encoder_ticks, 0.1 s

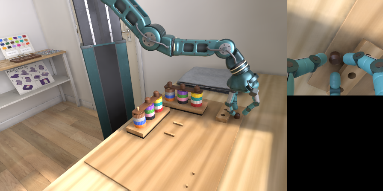R joints -52 33 54 -12 -49 -160, 428 419 43, 0 0 -100, -79 -61 0, 31, tips 0 -24 153, 21 12 153, -21 12 153. Torso joints 724. Base. Camera 893 -65 436, -87 22 -45, 29 95 -10
1455,2424,2663,1908,1496,222,31,0,-24,153,21,12,153,-21,12,153,724,0,0,2048

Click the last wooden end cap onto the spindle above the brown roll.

1457,2430,2618,1901,1536,233,29,0,-23,153,20,11,152,-20,11,152,724,0,0,2048
